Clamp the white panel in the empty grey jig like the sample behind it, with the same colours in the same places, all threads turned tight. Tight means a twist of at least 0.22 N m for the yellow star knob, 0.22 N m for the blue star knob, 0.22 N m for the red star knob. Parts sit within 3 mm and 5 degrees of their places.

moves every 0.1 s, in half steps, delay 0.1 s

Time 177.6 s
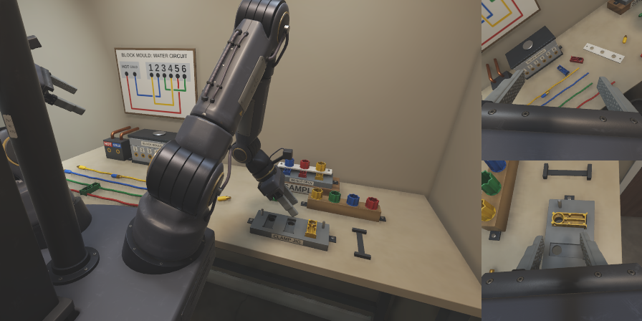C522 R534604412565575491486500401053e503486395 L378533438551556565555537425110e340492323

R408500557500464498500
R406502557500464498500
R405502555500466498500
R403500556502466498500
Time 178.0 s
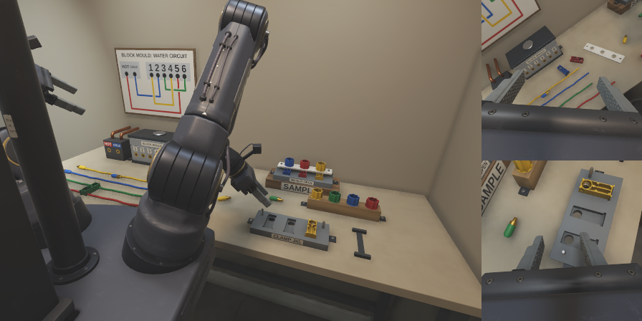C522 R516604422567574506509500400053e496487401 L378533438551557565555537425110e340492323

R405500555502466498500
R408500557502466498500
R404500558500464498500
R403500556500464498500
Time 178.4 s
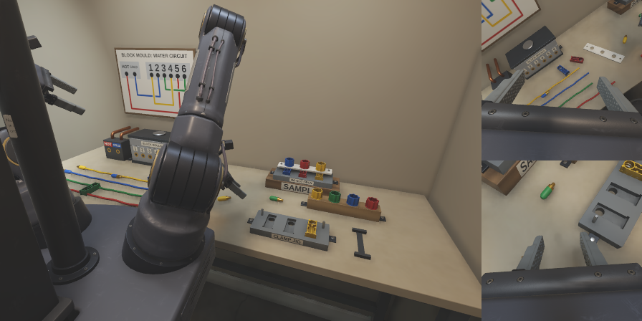C522 R496604434565573523533500406053e484489408 L378533438551557565555537425110e340492323

R402500558502464498500
R405500555502466500500e457518521
R403500556502466500500e458518519
R401500556502464500500e456518515
